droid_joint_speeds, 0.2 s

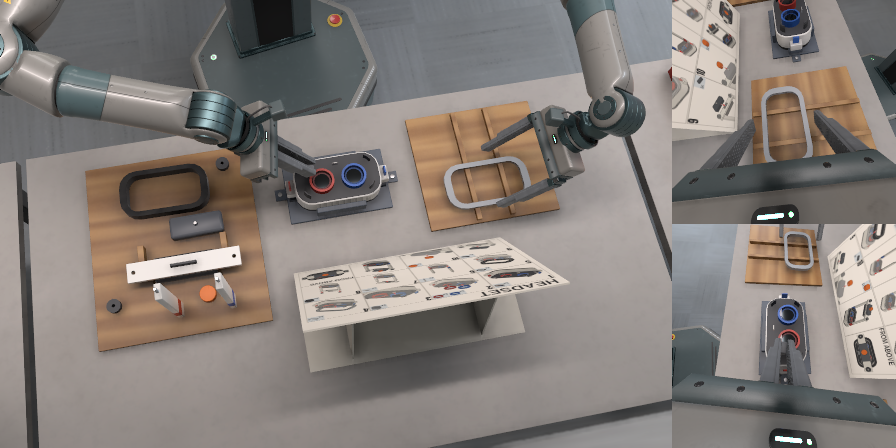R joints 75 49 -87 110 -94 52 -14, 608 -124 97, 18 54 -82, 95 -31 0, 11. L joints 65 31 -58 53 98 -87 95, 734 227 56, -10 -58 -81, -99 17 0, 110. Torso joints 695. Camera 1052 -258 1218, -27 12 -95, 35 94 2

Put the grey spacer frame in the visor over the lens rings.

[-0.01, -0.30, -0.07, -0.13, 0.04, -0.01, -0.16, 1.00, 0.00, 0.00, 0.00, 0.01, 0.00, 0.00, 0.01, 0.14, 0.002]
